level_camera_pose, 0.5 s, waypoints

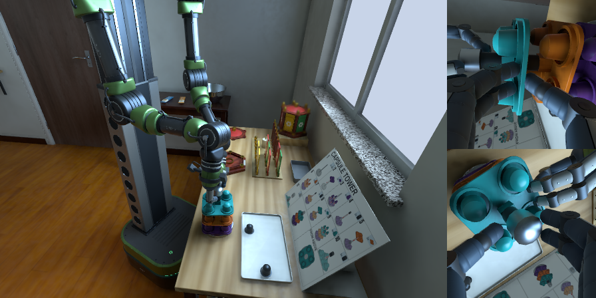R -6 541 599, 15 91 40, 32 -42 85, 38, tips 0 -28 146, 12 27 147, -12 27 147. L -5 605 661, -1 14 -99, 0 99 14, 3, tips 0 10 145, 12 -10 146, -12 -12 146. Base. Camera 722, 1 53 85, 100 -3 0
R498635400515591540532458585038t500500500i500500500m500500500 L499651415499514401500599514003t500500500i500500500m500500500 B500500500

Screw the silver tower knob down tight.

R499635400478591536454458578038i500501499m500501500 L499651415499514401500599514000t500486493i500509497m500513494
